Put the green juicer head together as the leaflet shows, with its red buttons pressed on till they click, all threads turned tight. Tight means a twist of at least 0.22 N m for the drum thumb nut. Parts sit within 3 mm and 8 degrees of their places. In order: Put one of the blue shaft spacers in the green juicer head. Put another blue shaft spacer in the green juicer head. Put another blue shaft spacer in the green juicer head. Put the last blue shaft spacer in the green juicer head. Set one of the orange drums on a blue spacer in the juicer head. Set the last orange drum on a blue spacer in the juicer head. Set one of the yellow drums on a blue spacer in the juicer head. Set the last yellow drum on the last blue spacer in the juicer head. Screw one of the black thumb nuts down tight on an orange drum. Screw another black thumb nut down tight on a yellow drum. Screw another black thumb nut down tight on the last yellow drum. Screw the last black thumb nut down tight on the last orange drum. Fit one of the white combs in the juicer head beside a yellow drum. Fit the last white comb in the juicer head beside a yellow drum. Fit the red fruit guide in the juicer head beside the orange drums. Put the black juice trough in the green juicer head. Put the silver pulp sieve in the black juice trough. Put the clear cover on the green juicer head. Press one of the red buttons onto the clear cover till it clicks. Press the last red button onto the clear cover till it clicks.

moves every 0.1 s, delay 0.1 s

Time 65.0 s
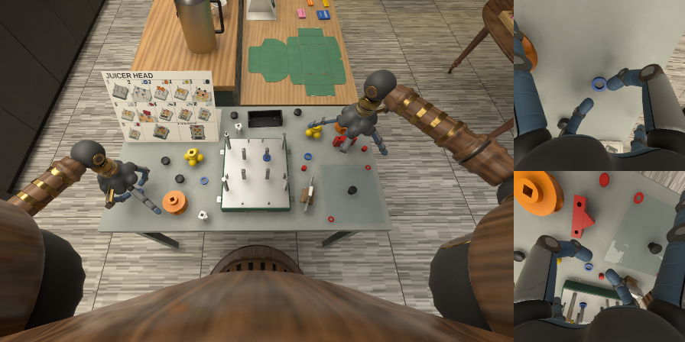C564 R586688375500600500457500410041t500470663i646500658m500530663r355500657e648614291 L380714333500600500437500422041t500531663i646500657m500470662r356500660e344617239 E500564

L501509499
L500503499
L500500499
hold
hold
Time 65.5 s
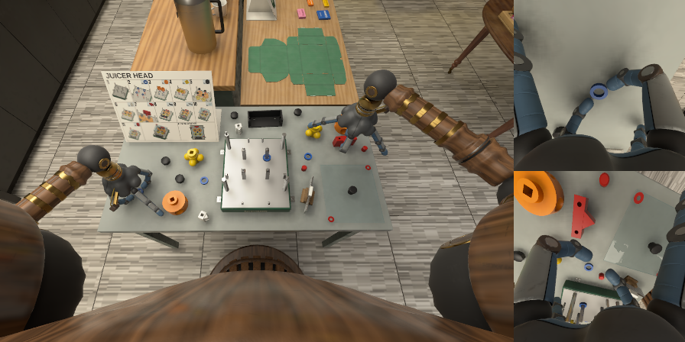C564 R586688375500600500457500410041t500470663i646500658m500530663r355500657e648614291 L380718333500600500437500422041t500530663i646500657m500470662r357500660e345619239 E500564

Lt500495500m500504500r498500498
hold
Lt500495500m500505500
Lt500496500m500505500r497500497
Lt500496500m500505500
Lt500496500m500505500
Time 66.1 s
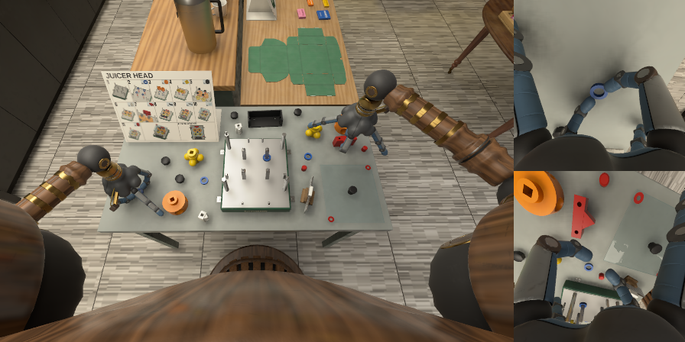C564 R586688375500600500457500410041t500470663i646500658m500530663r355500657e648614291 L380718333500600500437500422028t500523663i646500657m500476663r358500661e345619239 E500564

Lt500501500m500501500
Lt500498498i498500501m500503497r497500497
Lt500497497i495500505m500505496r501500500
Li492500506r503500502
Lt500496498i492500506m500506497r504500503
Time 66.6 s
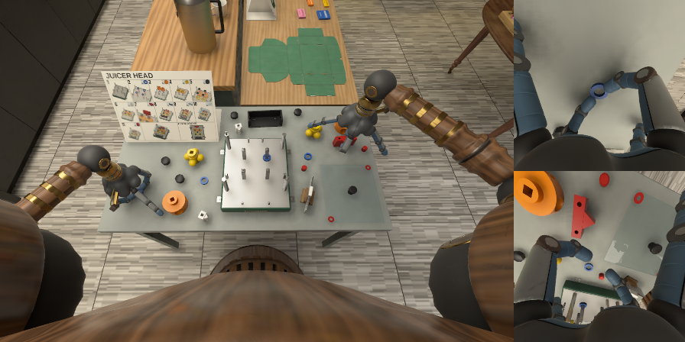C564 R586688375500600500457500410041t500470663i646500658m500530663r355500657e648614291 L380718333500600500437500422027t500524663i640500662m500477663r364500666e345619239 E500564

Lt500495497i492500506m500507496r504500503
Li492500506r503500502
Li492500505r502500501
L501500499i492500505m501507496r502500501
Li492500505
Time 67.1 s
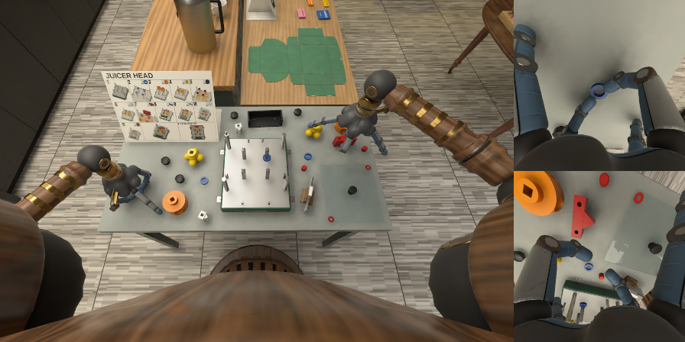C564 R586688375500600500457500410041t500470663i646500658m500530663r355500657e648614291 L380718333500600500437500422027t500523663i630500669m500477663r371500671e345619239 E500564

L501499499i492500505
L500495499
L500489499i491500505r499500499e494491505
L500478499i493500504e485474510
L502468500e483469511
